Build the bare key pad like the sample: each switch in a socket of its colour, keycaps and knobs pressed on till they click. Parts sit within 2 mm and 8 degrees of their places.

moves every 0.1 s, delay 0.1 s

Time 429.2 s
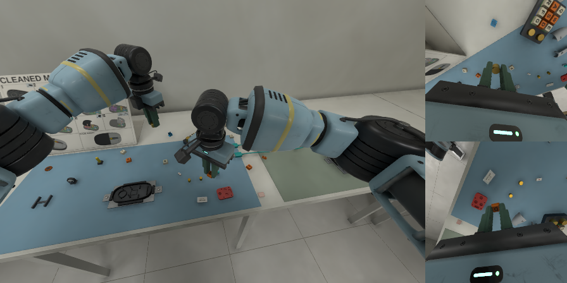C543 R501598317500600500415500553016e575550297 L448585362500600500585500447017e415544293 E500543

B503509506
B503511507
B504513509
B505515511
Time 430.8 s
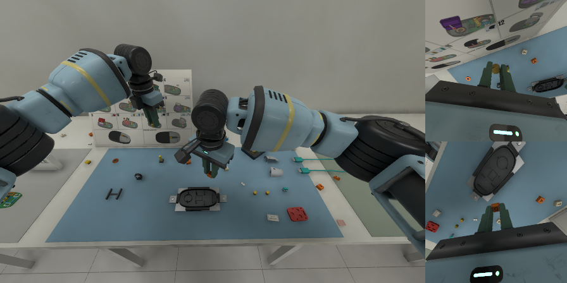C543 R501598317500600500415500553016e576550297 L448585362500600500585500447017e416544293 E500543

B510536525
B511537525
B511538525
B511539526
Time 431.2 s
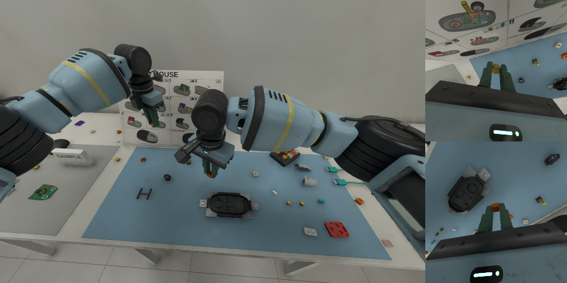C543 R501598317500600500415500553016e576550297 L448585362500600500585500447017e416544293 E500543

B511540527
B511540527
R500500500 B511540527
B512540527
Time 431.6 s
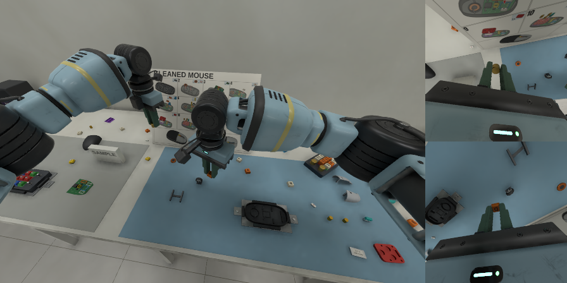C543 R501598317500600500415500553016e576550297 L448585362500600500585500447017e416544293 E500543

B512540527
B511540527
B511540527
B511540527
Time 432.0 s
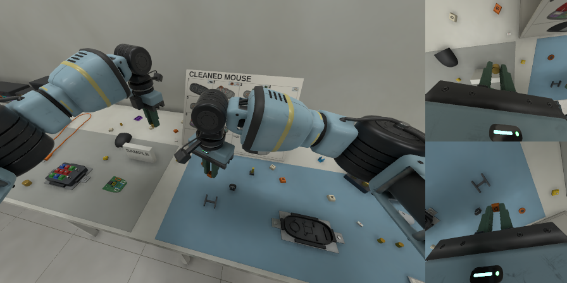C543 R501598317500600500415500553016e572550298 L448585362500600500585500447017e412544293 E500543

B511539526
B511538526
B511538526
B511537525
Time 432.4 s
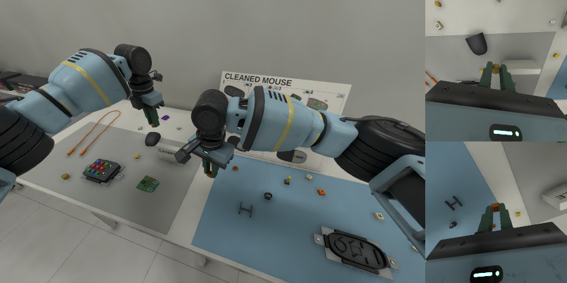C543 R501598317500600500415500553016e576550297 L448585362500600500585500447017e416544293 E500543

B511536525
B510535524
B510534523
B509533522
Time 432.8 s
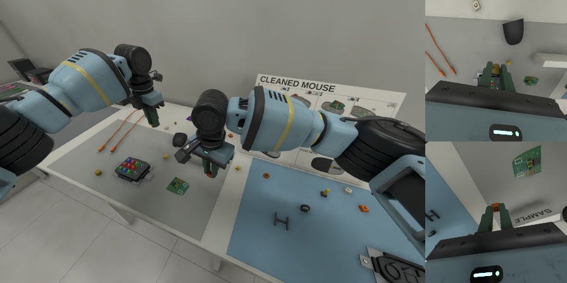C543 R501598317500600500415500553016e573550298 L448585362500600500585500447017e413544293 E500543

B509532521
B509530520
B508528519
B508527518
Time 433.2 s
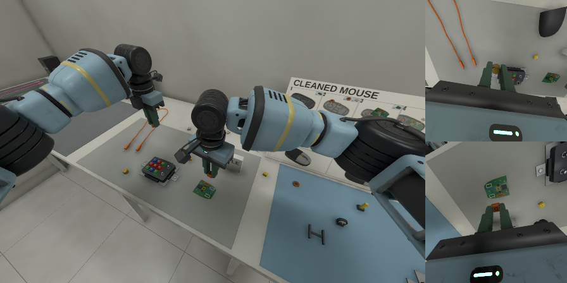C543 R501598317501600500415500553016e576550297 L448585362500600500585500447017e416544293 E500543

B507525517
B507523516
B506521515
B506519513
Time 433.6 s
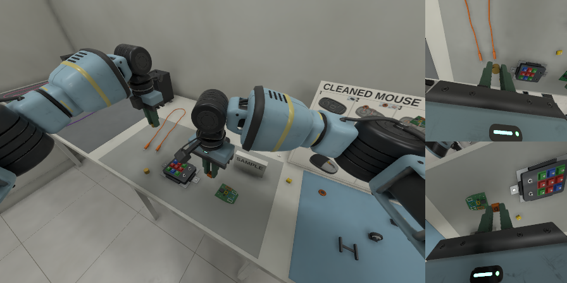C543 R501598317501600500415500553016e576550297 L448585362500600500585500447017e416544293 E500543

B505518511
B505516510
B504513509
B503511508
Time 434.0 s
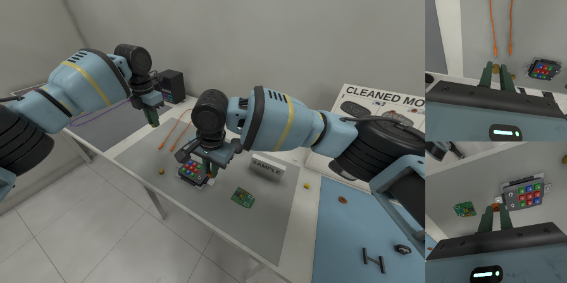C543 R501598317501600500415500553016e576550297 L448585362500600500585500447017e416544293 E500543

B503509506
B502506505
B501504503
hold
